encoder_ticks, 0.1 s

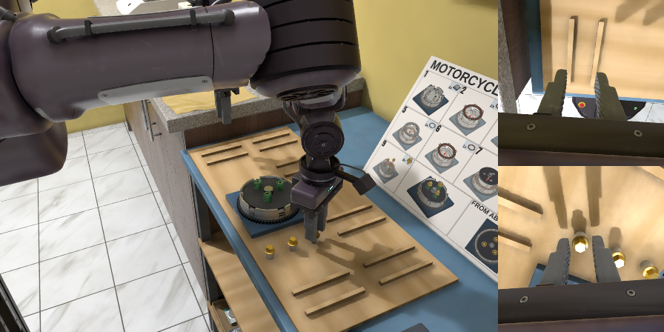R joints 97 23 -126 86 -57 8 -146, 515 -136 41, 0 0 -100, -87 -50 0, 23. L joints 108 46 -123 102 -68 8 -36, 480 242 121, 0 0 -100, 0 -100 0, 30. Torso joints 772. Base. Camera 178 -635 580, 32 77 -55, 91 -40 -4
3150,2308,618,3021,1395,2142,381,23,3275,2572,646,3208,1279,2139,1635,30,772,0,0,2048

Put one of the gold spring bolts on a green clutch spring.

3150,2308,619,3021,1395,2142,382,0,3275,2572,646,3208,1279,2139,1635,30,772,0,0,2048
